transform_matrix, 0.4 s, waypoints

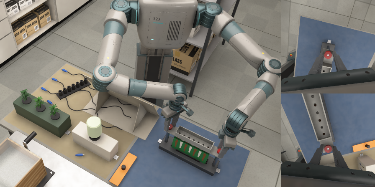R 541 17 170, 0 -1 -100, 55 -84 0, 38. L 689 249 171, -1 0 -100, 98 -19 -1, 38. Base. Camera 1429 -275 1414, -66 9 -74, 6 100 7
right matrix: 0.838 0.546 -0.004 0.541 0.546 -0.838 -0.005 0.017 -0.006 0.002 -1.000 0.170; gripper: 0.038
left matrix: 0.193 0.981 -0.006 0.689 0.981 -0.193 -0.002 0.249 -0.003 -0.006 -1.000 0.171; gripper: 0.038
base: 0.000 0.000 0.000

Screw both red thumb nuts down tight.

right matrix: -0.071 0.997 -0.003 0.541 0.997 0.071 -0.003 0.017 -0.003 -0.003 -1.000 0.170
left matrix: -0.760 0.650 -0.004 0.689 0.650 0.760 0.003 0.249 0.005 0.000 -1.000 0.171
